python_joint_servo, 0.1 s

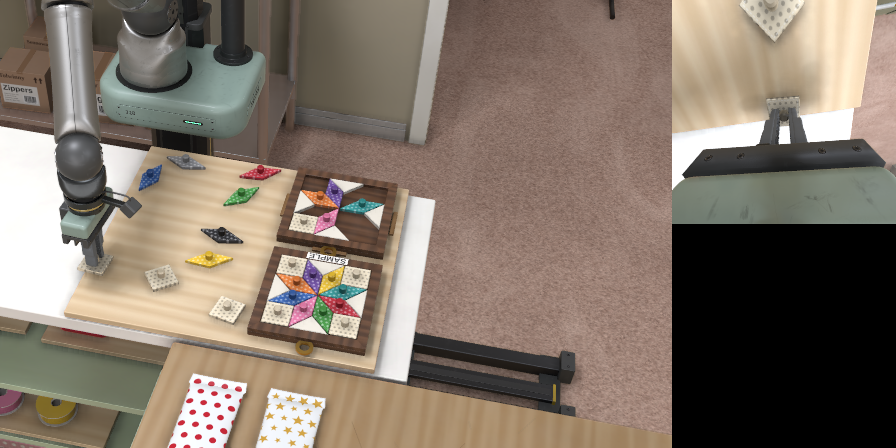R joints 8 42 21 94 -19 48 -65, 596 69 40, 1 1 -100, 100 -7 0, 13. Torso joints 524. Camera 1719 621 1265, -73 -8 -68, -17 98 7
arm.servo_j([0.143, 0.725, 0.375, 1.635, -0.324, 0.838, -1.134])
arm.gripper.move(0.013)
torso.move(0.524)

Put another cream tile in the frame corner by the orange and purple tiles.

arm.servo_j([0.141, 0.706, 0.374, 1.638, -0.312, 0.850, -1.114])
arm.gripper.move(0.000)
